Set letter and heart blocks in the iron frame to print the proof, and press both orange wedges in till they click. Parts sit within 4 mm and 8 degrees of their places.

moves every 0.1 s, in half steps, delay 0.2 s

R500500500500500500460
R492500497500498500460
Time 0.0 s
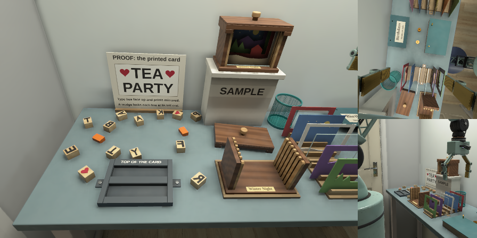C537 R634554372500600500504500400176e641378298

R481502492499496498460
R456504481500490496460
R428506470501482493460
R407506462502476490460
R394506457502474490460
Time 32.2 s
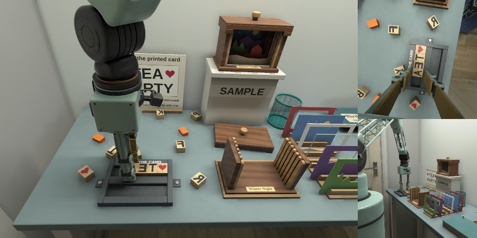C537 R473606340500600500504500400047e535433293

R500492500
R500480500
R483470497500486500500
R454466495500462500500
R423474492499440498500
R405488487499424498500
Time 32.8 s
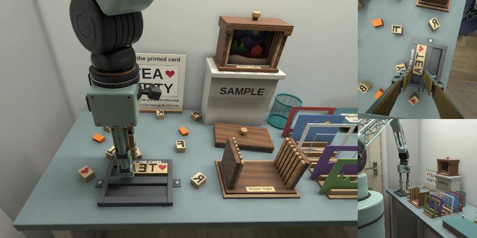C537 R470602340499600501512501401047e536431292

R401502487500420500500
R407510486501424502500
R427512490501440502500
R453516494501462502500
R479516497502480504500
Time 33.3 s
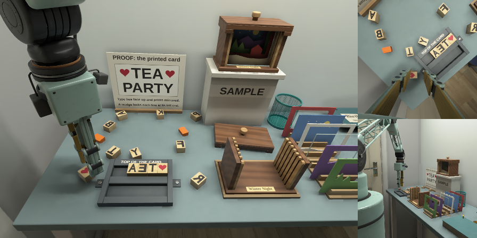C537 R446600337501600500571499430047e526442287

R493508499
hold
R500502500
R500502500
hold
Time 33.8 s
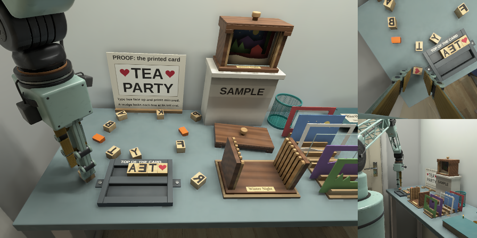C537 R442602336500600501580500440047e522447286

hold
R500510500
R500520500
R501526502498500501500
R501522502
R500514500
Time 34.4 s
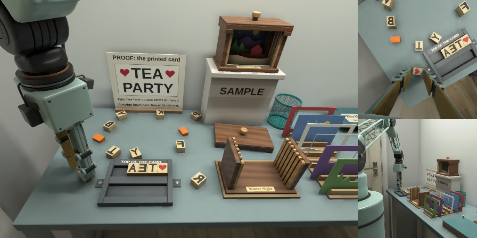C537 R442604336500600501580500439047e522448287

R499504498
hold
R500498500500502500460
R500500500500502500460
R500500500500500500460
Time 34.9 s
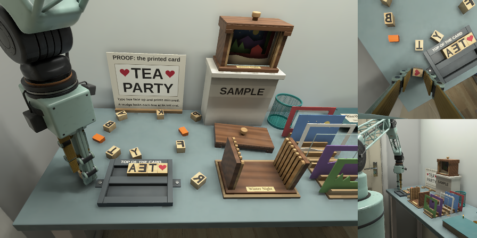C537 R442607337500600500580500439047e522450287

R500500500500500500460
R500500500500500500465
hold
hold
hold
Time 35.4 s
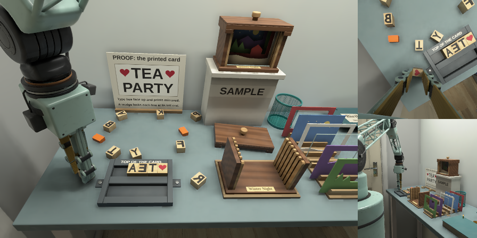C537 R442607337500600500579500439034e522450287

hold
hold
R500488500
R503472501500504500500
R521456503500522500500
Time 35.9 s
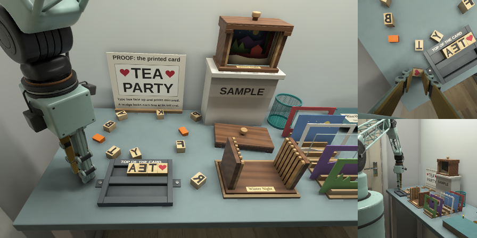C537 R442607337500600500579500439033e522450287

R543452506499546498500
R562462510497566499500
R572478512497578499500
R572496512498578496500
R565502511498570496500
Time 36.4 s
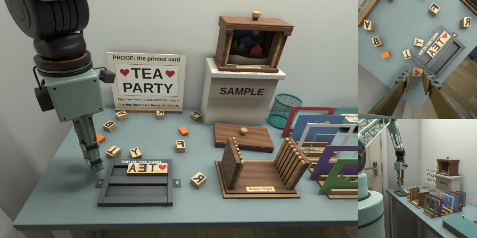C537 R452597338499600500550501414033e528439287

R547510506498550496500
R529512504499530498500
R512508501
R503504501501502497500
R498500501
